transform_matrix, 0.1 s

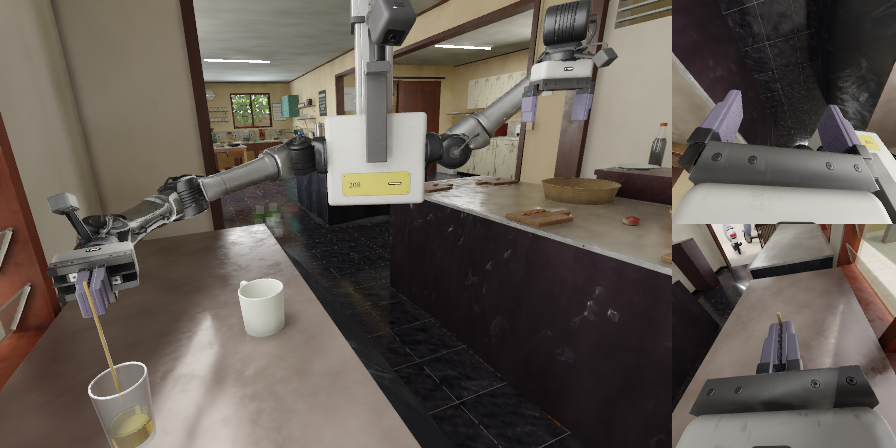R 755 -404 247, 85 51 -14, 51 -86 0, 2. L 353 358 444, 0 0 -100, 0 -100 0, 94. Base. Camera 1119 -77 445, -96 -5 -29, -4 100 -4
right matrix: 0.118 0.514 0.849 0.755 0.075 -0.858 0.509 -0.404 0.990 0.003 -0.140 0.247; gripper: 0.002
left matrix: 1.000 0.002 0.001 0.353 0.002 -1.000 0.000 0.358 0.001 0.000 -1.000 0.444; gripper: 0.094
base: 0.000 0.000 0.000

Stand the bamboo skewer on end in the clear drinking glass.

right matrix: 0.118 0.513 0.850 0.759 0.074 -0.858 0.508 -0.403 0.990 0.003 -0.139 0.209; gripper: 0.000
